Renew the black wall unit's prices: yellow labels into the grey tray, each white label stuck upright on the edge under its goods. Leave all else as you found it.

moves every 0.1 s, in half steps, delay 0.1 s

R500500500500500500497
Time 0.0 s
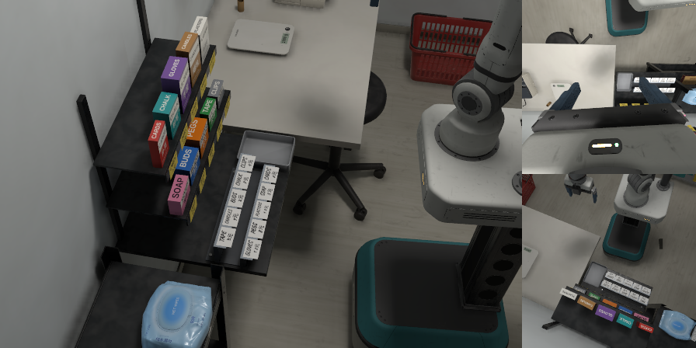C549 R568733604499600500492500400110e634661540

R492508498503504503500
R482522498507512508493
R470536495511520515500
R462546494514526521496
R457552492513528523500
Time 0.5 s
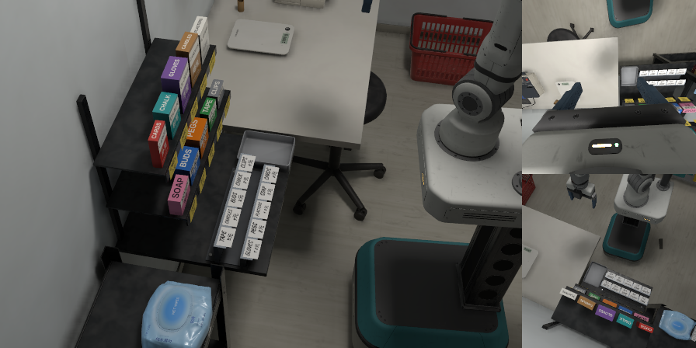C549 R564738603492600506481504402099e635661540

R456552494511528525496
R456552494510528527500
R456552494508528528497
R457552492506526530500
R456552494504526529496
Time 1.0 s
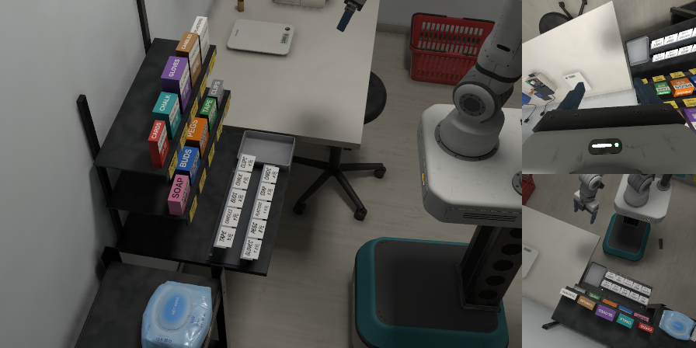C549 R552752602473594519455505411092e636661539

R457552492503526531500
R459552493501524531496
R459552493499524533500
R458552495499524533496
R462544494498518528500
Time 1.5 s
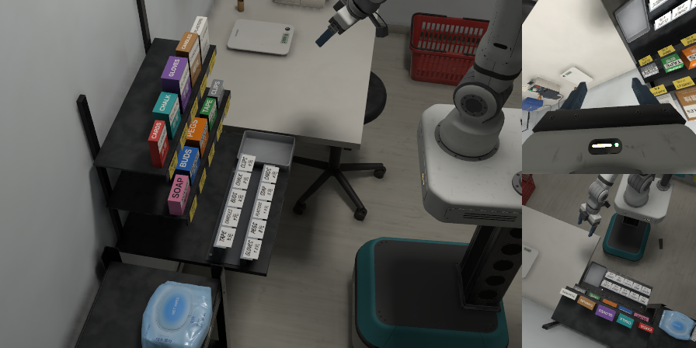C549 R541766600454584529436491424080e631661543

R472530496498512520500
R482522500499510516500
R482520496497508516500
R479524493495508515496
R471532494491510521500
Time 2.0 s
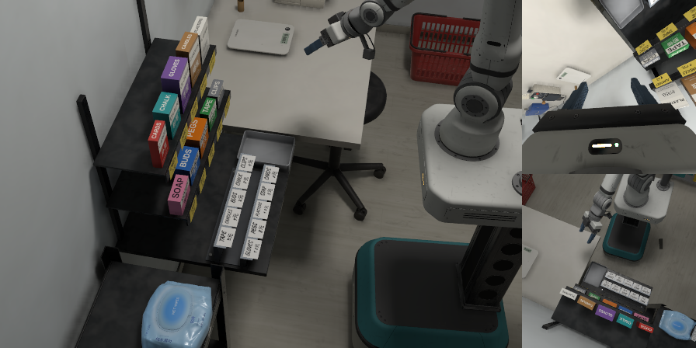C549 R535774599443575533430478432076e623661548

R464544494488512528497
R459550493484514533500
R457552492482514533496
R459552493482512533500
R458550495482512533497
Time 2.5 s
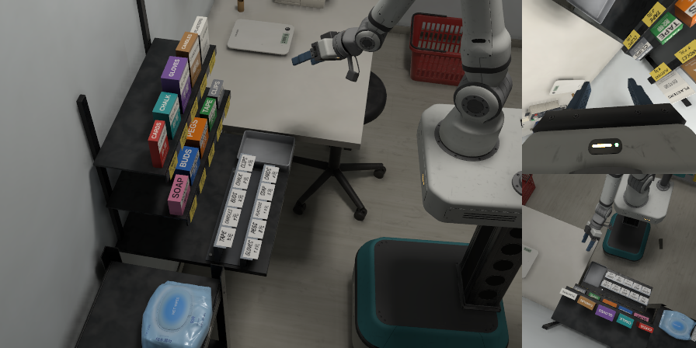C549 R525786598429563532432452445069e606665558

R460548495482510535500
R462544496482510535496
R464542496482508535500
R464542496484506537497
R462544494482504537500
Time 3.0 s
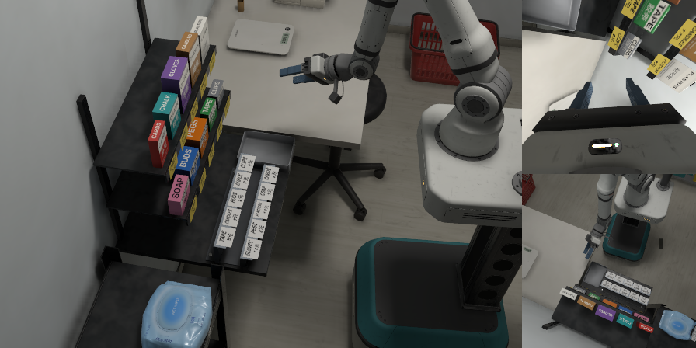C549 R515798597415544530447425460059e581679571

R462544494480504535497
R462544496479502532500
R462544496477500532497
R460544497475498531500
R460544495475498531497
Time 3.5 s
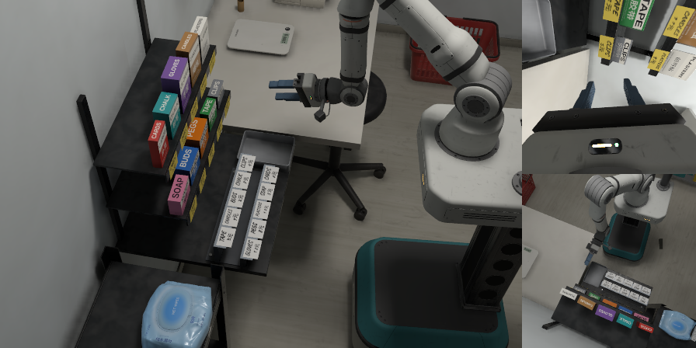C549 R505810596406522525472407478053e560702581

R460544495477498532500
R460544497477496532500
R452540502481494533500
R446532504487496532500
R445520506494498525500
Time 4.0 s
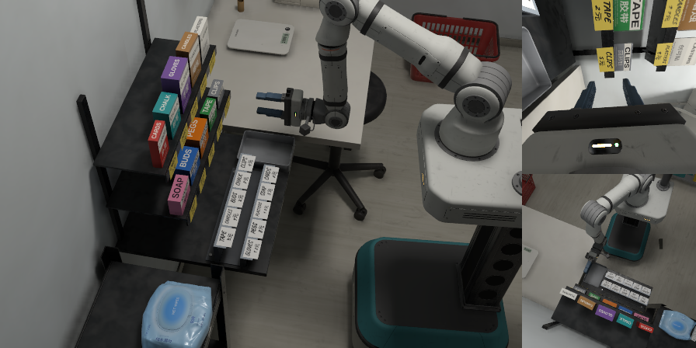C549 R493821595402499520501400497050e548727586

R452510506500498518497
R468502507504500511497
R481500504503500507500
R491500502
R496500501
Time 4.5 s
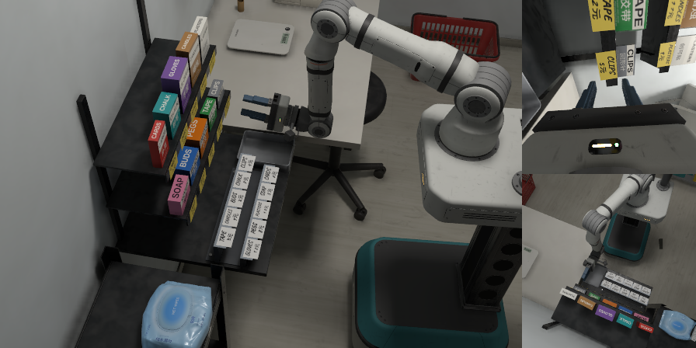C549 R483823596403486519514401497047e543739585

hold
hold
R474496505
R452492512
R448492511
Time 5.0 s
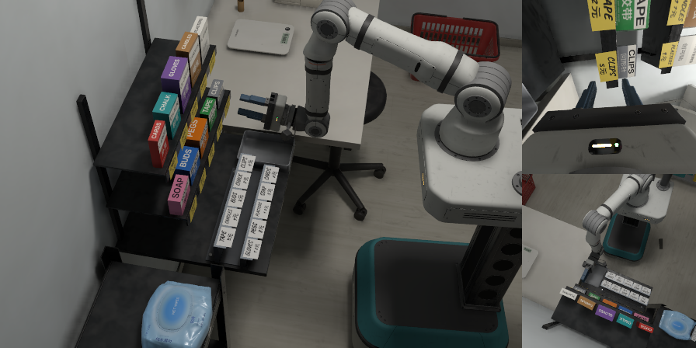C549 R480822597403486519514401497047e543739585

R461496508
R476496505
R487494503
R498492500
R506492499
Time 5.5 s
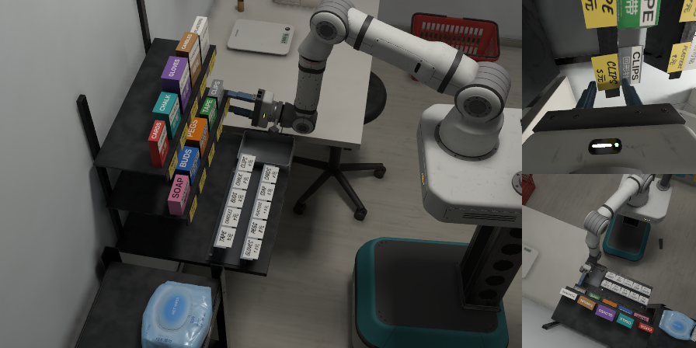C549 R472821599403486519514401497047e542738583

R511492498
R513492499500500500491
R513492499
R513496499500500502479
R506502499
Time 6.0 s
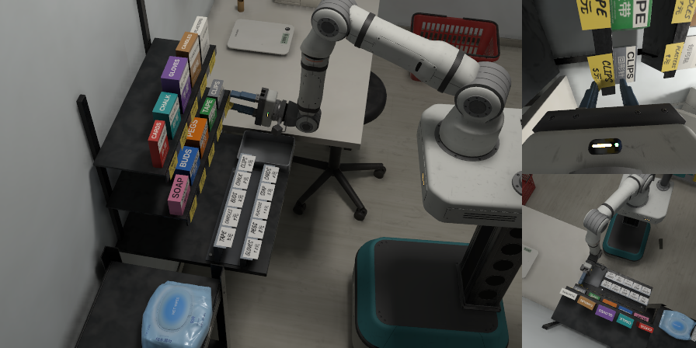C549 R475819598403486519514401498035e543736583

R502506498500500500484
R500508498
R498512500
R498514502
R498516502500500500486
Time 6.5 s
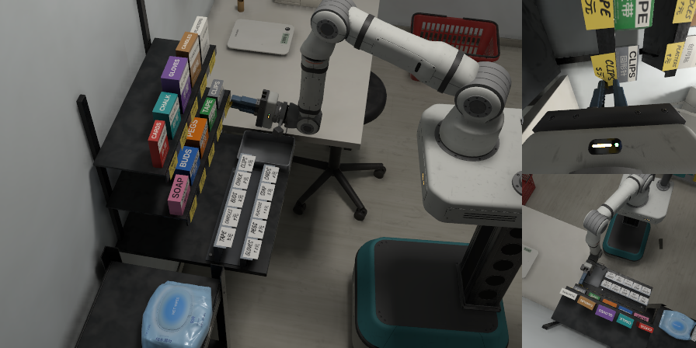C549 R475821598403486519514401498014e543738583

R498510500
R500506500
hold
hold
R500500500498506500500
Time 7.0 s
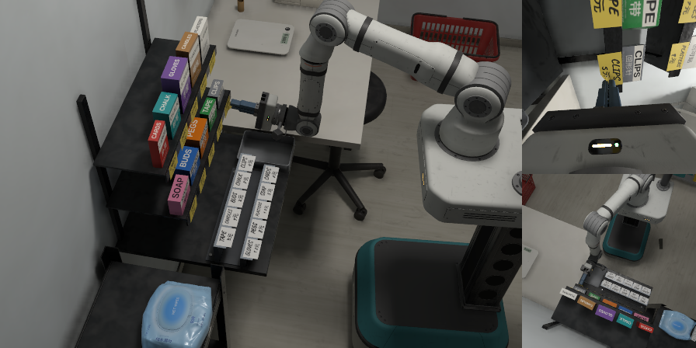C549 R475823599403485519514401496000e542740584

R500500500498510500500
R500500498498518502500
R500500498498522502500
R500500498498520500500
R500500498496516499500
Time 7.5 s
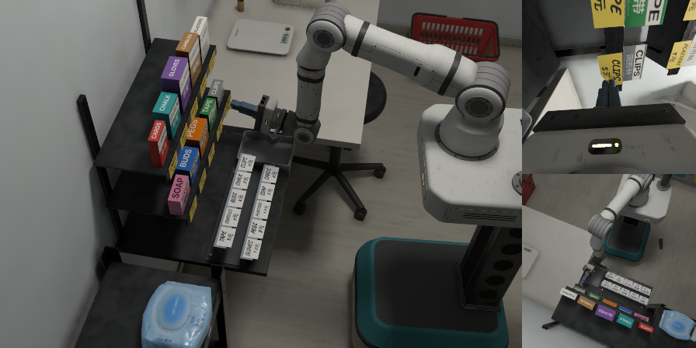C549 R475823598406485532514401494000e540740578

R500500498
R503500497498502502500
R507500495
R508500493
R505500495
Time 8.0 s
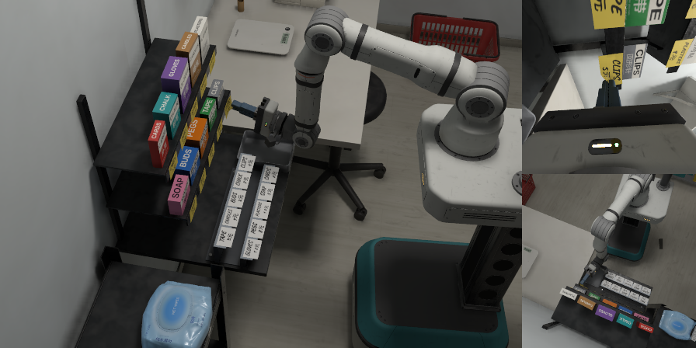C549 R476824598408485537513401494000e538740574

hold
hold
R505500497
R511500494
R514498491
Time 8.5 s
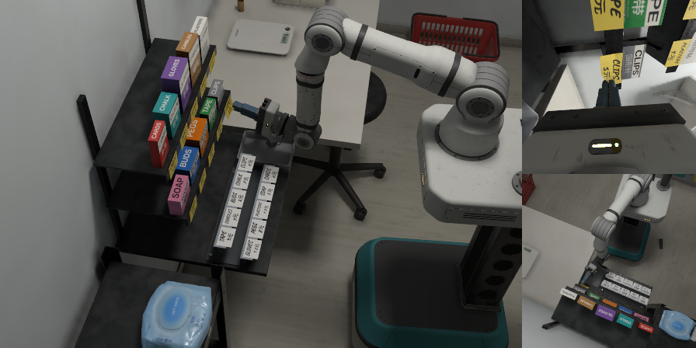C549 R477824597408485537514401495000e538740574

R516498491498498498500
R520498492496496491500
R524498495493498484500
R526496493491498475500
R526498492490498469500
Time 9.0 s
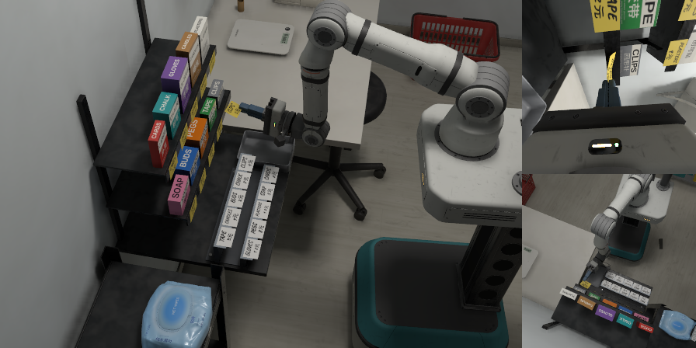C549 R483824595407494536505400498000e540736574

R525500491489496465500
R521504490489496465500
R515504489489496465500
R512506490490494463500
R508506490492492463500
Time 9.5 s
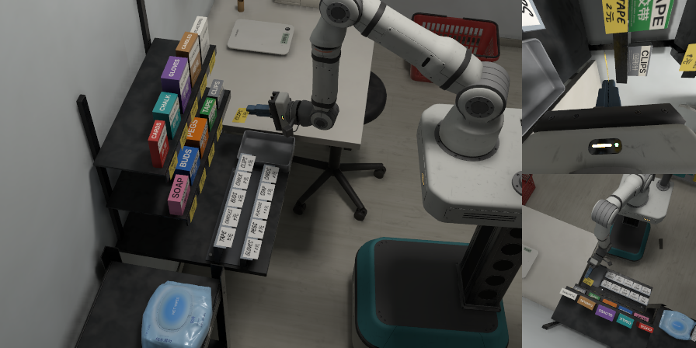C549 R488824592409527532474404507000e546718573

R506508491492492463500
R502510490491492465500
R500510490493492466500
R498512489494492464500
R498514489494492464500
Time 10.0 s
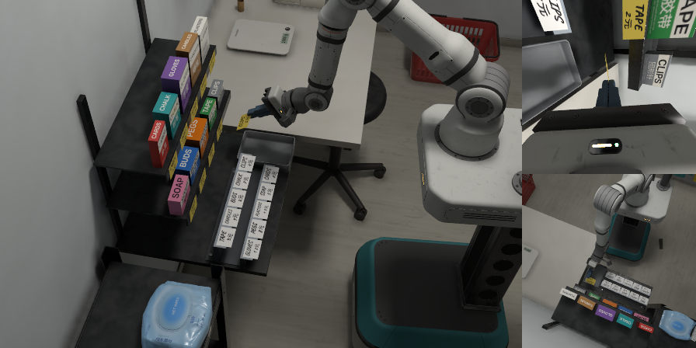C549 R489827590420556522445417511000e554704571

R498518491492494463500
R497524493492496461500
R495528495496498462500
R495530497498500463500
R495536497496502462500
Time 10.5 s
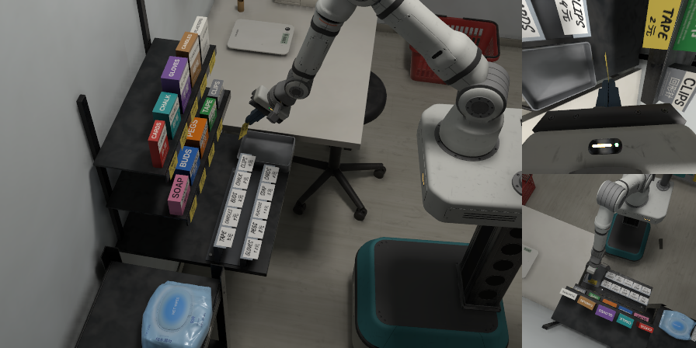C549 R488833588443580516420441512000e556700568

R493542494492502463500
R489548494487502466500
R490550500488504469500
R493542505492504474500
R495530503496504483500
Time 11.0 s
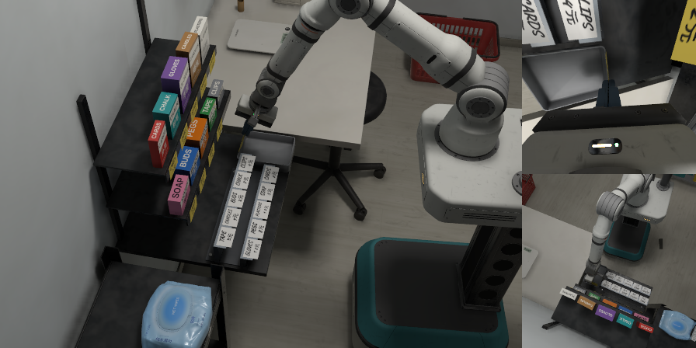C549 R485844587470595510407469518000e550708568

R498516500496502491500
R500508500
hold
R500500500500500500500
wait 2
R499522496497498493500
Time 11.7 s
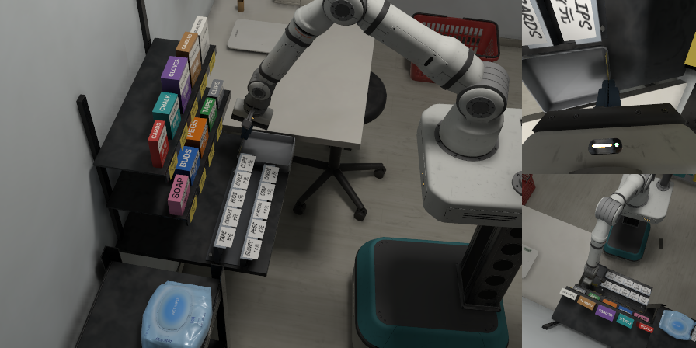C549 R485848587476597507405475520000e547713569

R502542490493498486500
R517542489493498484500
R530526492495498485500
R536518494498500483500
R532520495497500479500
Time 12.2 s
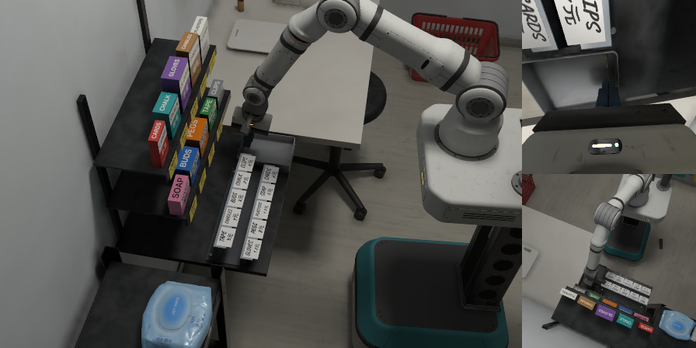C549 R488855585486599503403486519000e544719570

R521524497495500476500
R515524497495500474500
R508524500496500481500
R502522498498500489522
R502512498499500496500
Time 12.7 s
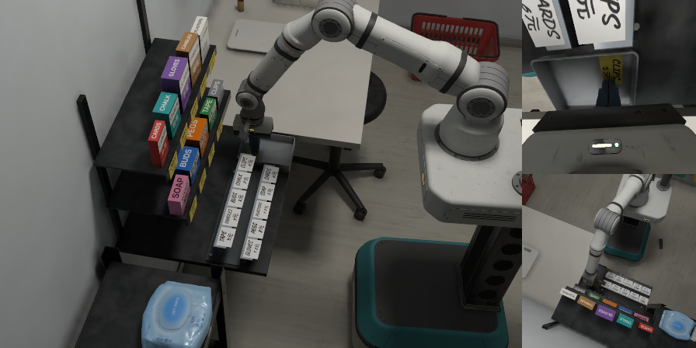C549 R493861584506600499402506519000e541727570

R507508497
R511506498
R513500497
R511500498
hold
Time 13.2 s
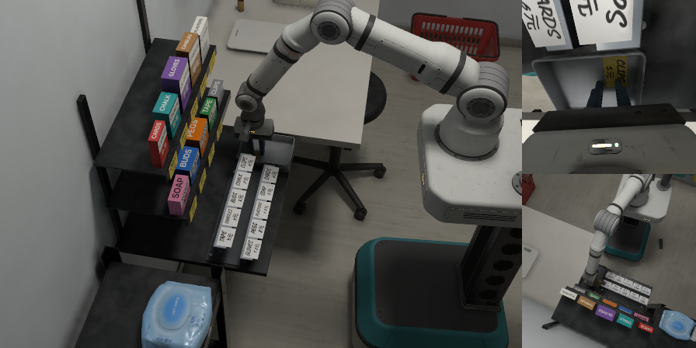C549 R495863584508600499402508519022e541728570

hold
R502488500502500511500
R500476500505500522500
R500458500507500532500
R500448498509500535508
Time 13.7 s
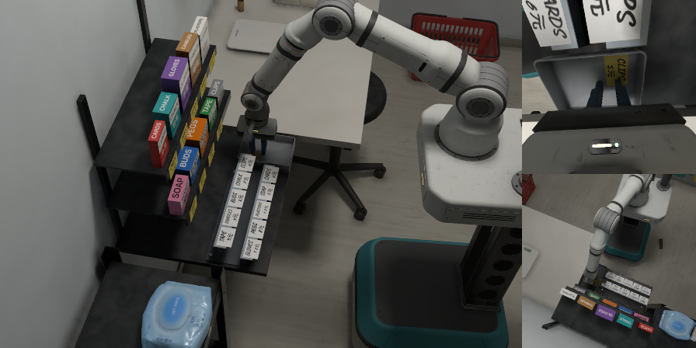C549 R495861584500600501402500519022e543723570

R502444498511500535500
R503446495511500535515
R504448493509500535500
R503450495509500533509
R503456497509500535500
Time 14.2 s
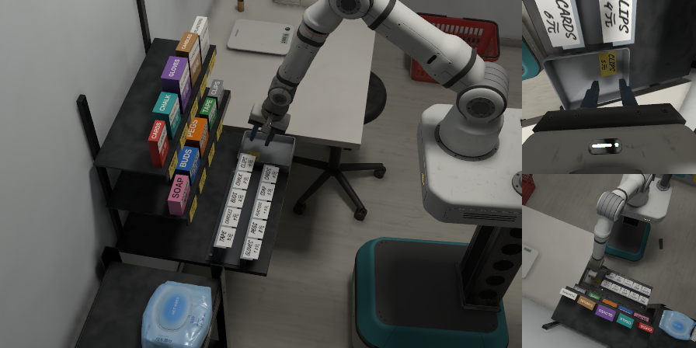C549 R496847583469595509407468518037e551707567

R501460494506500536503
R498462489502498537500
R497462487502496537500
R495466487504498538500
R493468486506498538503
